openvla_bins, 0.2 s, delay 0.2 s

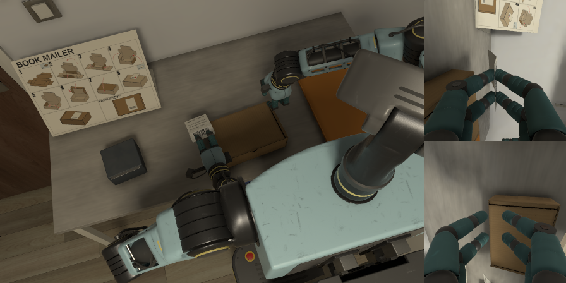R 191 -144 1087, -1 20 98, 36 92 -19, 19, tips 18 -18 131, 19 18 131, -19 17 131, -19 -18 131. L -27 -14 1065, -32 -70 64, -17 -62 -76, 0, tips 18 4 130, 19 -5 131, -19 -4 130, -19 5 130. Base. Camera 1977, -9 -43 -90

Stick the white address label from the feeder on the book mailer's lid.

127 127 129 128 128 128 44 128 128 128 128 128 128 128 128 128 128 128 128 157 129 131 128 128 128 0 128 128 128 128 128 128 128 128 128 128 128 128 128 128 128
